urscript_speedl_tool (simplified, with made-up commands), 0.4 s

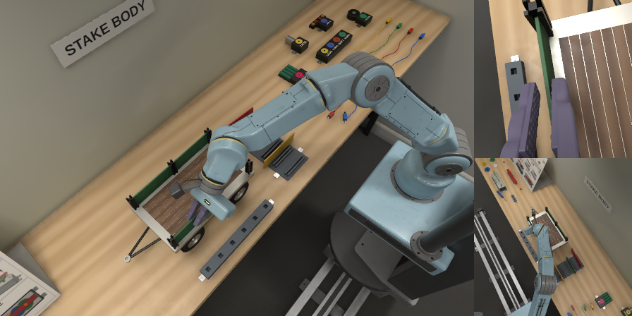R -122 741 286, -46 72 -51, -74 0 67, 12. Base. Camera 1740, -2 86 51, 100 2 0

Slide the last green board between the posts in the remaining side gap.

speedl(in_tool([-0.032, 0.031, -0.143, -0.01, 0.00, 0.01]), a=5)
rq_move(212)
set_base([0.000, 0.000, 0.000])
